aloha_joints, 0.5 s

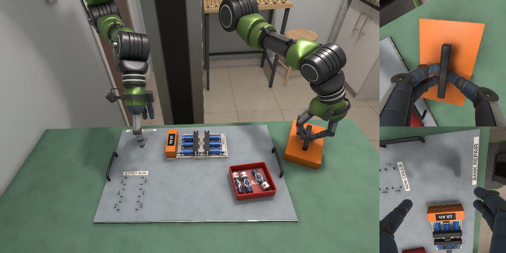R joints -29 -8 107 -21 -64 -147, 440 -59 102, 0 0 -100, -100 1 0, 101, tips 0 -60 145, 12 58 147, -12 58 147. L joints 28 1 90 -20 -67 -140, 441 439 55, -7 -14 -99, 42 89 -15, 9, tips 0 15 145, 12 -12 146, -12 -12 146. Torso joints 765. Base. Camera 923 120 574, -71 -6 -70, -3 100 -6
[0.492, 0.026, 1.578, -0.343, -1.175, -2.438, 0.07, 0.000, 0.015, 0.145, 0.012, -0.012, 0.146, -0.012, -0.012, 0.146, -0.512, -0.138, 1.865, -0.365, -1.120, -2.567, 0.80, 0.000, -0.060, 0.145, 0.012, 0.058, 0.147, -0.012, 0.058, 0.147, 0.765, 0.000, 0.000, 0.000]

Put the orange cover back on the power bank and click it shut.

[0.458, -0.006, 1.744, -0.322, -1.283, -2.511, 0.00, 0.000, 0.002, 0.140, 0.012, -0.001, 0.142, -0.012, -0.002, 0.142, -0.513, -0.139, 1.865, -0.366, -1.120, -2.566, 0.81, 0.000, -0.060, 0.145, 0.012, 0.059, 0.147, -0.012, 0.059, 0.147, 0.765, 0.000, 0.000, 0.000]
